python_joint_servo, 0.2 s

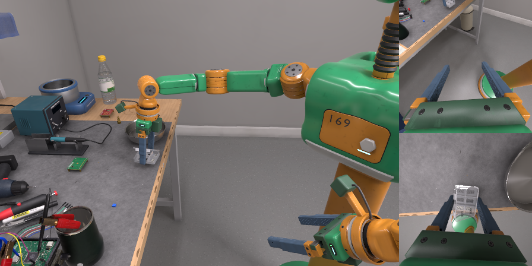R joints 58 70 -48 54 73 -87 -145, 361 -489 32, 10 -6 -99, -82 -57 -5, 53. L joints 114 40 -134 106 -15 35 -88, 338 4 98, -9 -76 -65, -99 12 1, 80. Torso joints 711. Camera 715 166 545, -57 -64 -51, -75 67 -1
right.servo_j([1.014, 1.227, -0.831, 0.945, 1.280, -1.510, -2.535])
right.gripper.move(0.053)
left.servo_j([1.987, 0.699, -2.337, 1.846, -0.269, 0.605, -1.527])
left.gripper.move(0.080)
torso.move(0.711)

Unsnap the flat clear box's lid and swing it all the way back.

right.servo_j([1.001, 1.197, -0.836, 0.889, 1.260, -1.470, -2.537])
right.gripper.move(0.051)
left.servo_j([1.986, 0.698, -2.337, 1.844, -0.269, 0.607, -1.527])
